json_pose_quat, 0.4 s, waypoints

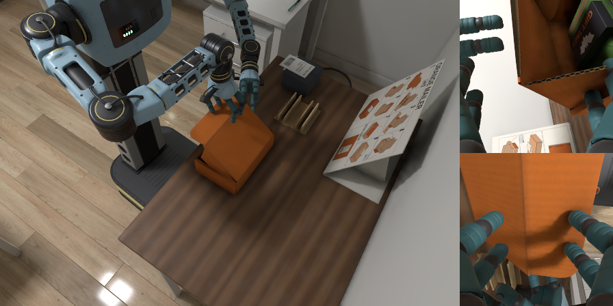R 419 21 981, 13 1 -99, -99 -6 -13, 60, tips 18 -38 131, 19 38 131, -19 38 131, -19 -38 131. L 450 98 943, 57 -80 -18, -12 14 -98, 112, tips 19 69 130, 19 -66 131, -19 -65 131, -19 61 132. Base. Camera 828 -501 1776, -32 43 -84, 79 62 1
{"right": {"position": [0.419, 0.021, 0.981], "rotation": [0.047, -0.727, 0.684, -0.043], "gripper": 0.060, "thumb": [0.018, -0.038, 0.131], "index": [0.019, 0.038, 0.131], "middle": [-0.019, 0.038, 0.131], "ring": [-0.019, -0.038, 0.131]}, "left": {"position": [0.450, 0.098, 0.943], "rotation": [0.190, -0.239, 0.731, -0.611], "gripper": 0.112, "thumb": [0.019, 0.069, 0.130], "index": [0.019, -0.066, 0.131], "middle": [-0.019, -0.065, 0.131], "ring": [-0.019, 0.061, 0.132]}, "base": [0.000, 0.000, 0.000]}

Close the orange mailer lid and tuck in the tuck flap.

{"right": {"position": [0.432, 0.022, 0.951], "rotation": [0.063, -0.725, 0.683, -0.060], "gripper": 0.062, "index": [0.019, 0.039, 0.131], "middle": [-0.019, 0.039, 0.131]}, "left": {"position": [0.452, 0.099, 0.940], "rotation": [0.187, -0.242, 0.730, -0.611], "gripper": 0.102, "thumb": [0.018, 0.060, 0.133], "index": [0.019, -0.065, 0.131], "middle": [-0.019, -0.066, 0.131], "ring": [-0.019, 0.092, 0.115]}}
